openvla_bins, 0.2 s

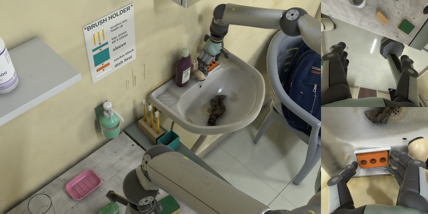R 227 -203 1687, -8 61 79, -74 50 -46, 77, tips 0 -50 145, 23 45 147, 0 45 147, -23 39 147. L -44 321 944, -1 66 75, 53 -63 57, 126, tips 0 76 145, 23 -74 147, 0 -74 147, -23 -74 147. Base. Camera 1259, 1 -66 -75

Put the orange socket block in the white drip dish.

128 128 128 128 128 128 190 128 126 128 128 131 128 128 131 128 128 134 128 128 128 128 128 128 128 255 128 128 128 128 128 128 128 128 128 128 128 128 128 128 128
